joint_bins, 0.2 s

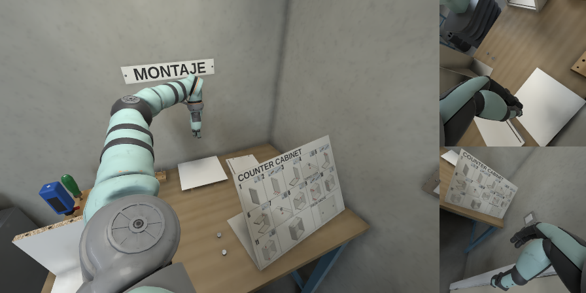R joints 65 97 -20 132 139 -89 50, 325 -219 384, 0 0 -100, 77 64 0, 62, tips 13 2 104, 18 77 105, 4 76 105. L joints 75 96 -80 56 -106 117 3, 373 664 237, 20 43 -88, 36 80 47, 0, tips 12 -37 105, 18 -44 106, 3 -44 105. Torso joints 322. Base. Head 53 31. Camera 74 73 592, 49 68 -54, 80 -60 -4

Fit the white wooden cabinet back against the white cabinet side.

128 128 128 128 128 128 128 197 128 128 128 128 128 128 128 128 128 118 139 133 157 138 108 155 0 128 129 128 128 127 129 128 126 128 128 128 128 128 128 128
